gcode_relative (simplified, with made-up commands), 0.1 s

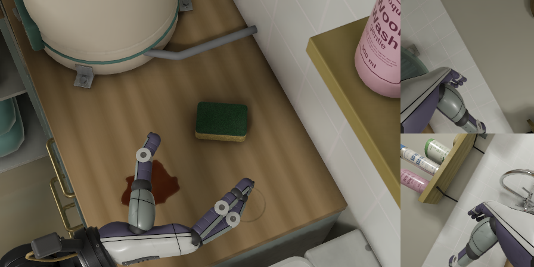R 509 -153 1318, 79 59 17, 61 -79 -9, 93, tips 15 -10 122, 21 103 119, 4 105 123, -13 105 119, -28 101 98. L 570 270 1317, 55 -82 16, -84 -54 11, 93, tips 15 10 122, 21 -103 119, 4 -105 123, -13 -106 119, -28 -102 98. Camera 360 -404 1998, 22 38 -90, 88 -47 2

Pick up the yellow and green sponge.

T1 G91 G1 X0.5 Y0.2 Z-0.5
T2 G91 G1 X0.5 Y0.0 Z-0.6
